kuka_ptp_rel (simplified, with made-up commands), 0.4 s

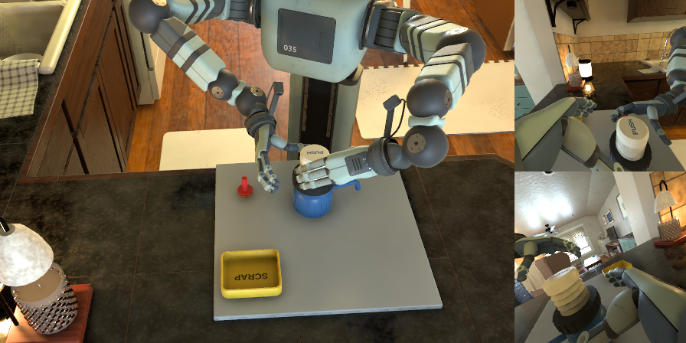R joints 110 20 52 119 -13 50 12, 488 131 1012, 20 94 -27, 98 -21 0, 81, tips 13 -26 94, 17 103 96, 3 103 97, -11 103 94. L joints 118 34 63 52 57 -74 -75, 537 210 1089, -50 -49 -71, -70 71 0, 81, tips 13 20 98, 18 -99 99, 3 -99 100, -10 -99 97. Torso joints 681. Base. Camera 1273 393 1799, -66 -29 -69, -38 93 -3

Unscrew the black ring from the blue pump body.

R: PTP_REL {A1 -7.08, A2 -10.71, A3 -7.16, A4 -10.00, A5 -18.30, A6 2.67, A7 -6.03}
R: SET_thumb({thumb_x 0.0, thumb_y 4.7, thumb_z 3.5})
R: SET_index({index_x -0.1, index_y -7.4, index_z 4.8})
R: SET_middle({middle_x 0.1, middle_y -6.3, middle_z 3.8})
R: SET_ring({ring_x 0.1, ring_y -6.8, ring_z 3.9})
L: PTP_REL {A1 0.14, A2 0.25, A3 0.69, A4 0.70, A5 0.42, A6 0.74, A7 0.13}
